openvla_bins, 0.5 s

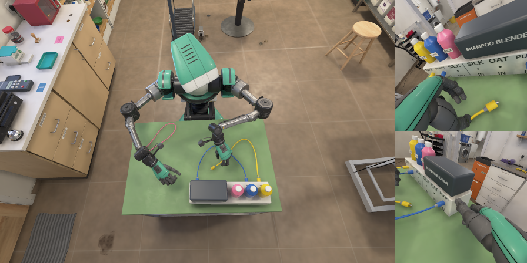R -142 234 1059, 43 26 86, 46 75 -46, 0, tips 65 95 80, 23 80 105, 5 84 111, -14 79 106, -31 68 92. L 134 170 1077, -2 52 85, -57 -70 42, 29, tips 15 -25 124, 24 -69 125, 7 -69 125, -10 -40 66, -21 -39 59. Base. Camera 1120, -6 -45 -89

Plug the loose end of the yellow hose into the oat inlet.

128 128 128 128 128 128 0 128 128 128 128 128 128 128 128 128 128 128 128 128 128 128 128 132 133 127 130 129 75 128 128 128 128 128 128 128 128 128 128 128 128 128 128 128 128 128 128
